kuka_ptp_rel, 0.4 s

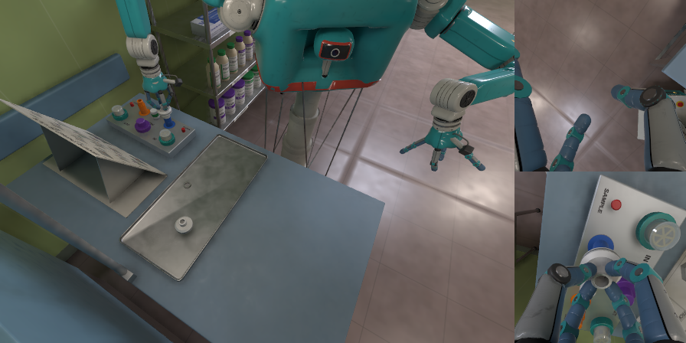R joints 20 135 -103 133 99 -9 51, 26 -563 986, 1 0 -100, 43 -90 0, 18, tips 0 -14 124, 16 0 124, 0 16 124, -15 0 123. L joints 57 56 -62 123 -124 103 24, 419 273 1030, 27 28 -92, 66 -75 -4, 36, tips 0 25 124, 96 0 108, 0 -24 123, -96 0 108. Torso joints 572. Base. Camera 793 -334 1578, -58 10 -81, 13 99 3

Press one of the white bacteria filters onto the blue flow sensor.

R: PTP_REL {A1 0.20, A2 0.02, A3 -0.10, A4 -0.05, A5 0.27, A6 -0.14, A7 -0.29}
R: GRIP(34.2)
R: SET_thumb({thumb_x 0.0, thumb_y -9.2, thumb_z 0.3})
R: SET_index({index_x 8.6, index_y 0.0, index_z -0.4})
R: SET_middle({middle_x 0.0, middle_y 7.9, middle_z 0.0})
R: SET_ring({ring_x -8.5, ring_y 0.0, ring_z 0.1})
L: GRIP(36.2)
